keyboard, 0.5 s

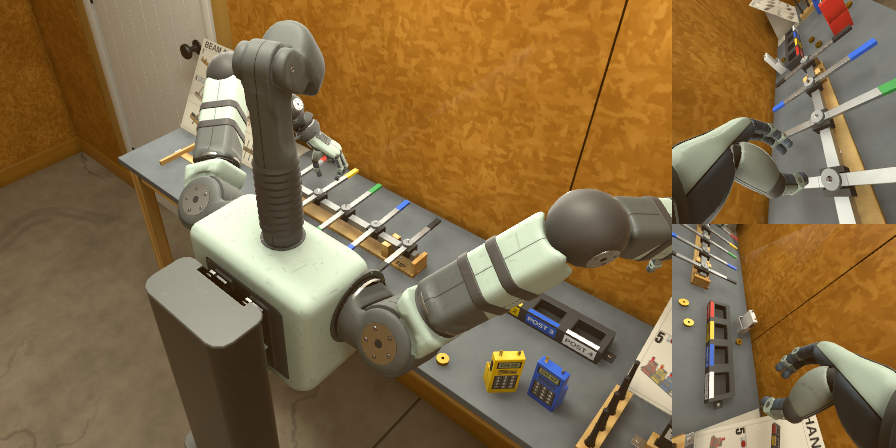R 524 716 743, 1 100 0, 5 0 100, 35, tips 12 15 104, 20 63 105, 6 63 105, -9 34 55. L -35 901 1260, 0 100 0, -97 0 22, 35, tips 13 -16 104, 20 -63 105, 6 -64 106, -8 -34 56. Base. Camera 1031, -1 65 76, 100 2 0

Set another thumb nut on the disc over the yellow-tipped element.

R> x1 L> d26 s29 x1
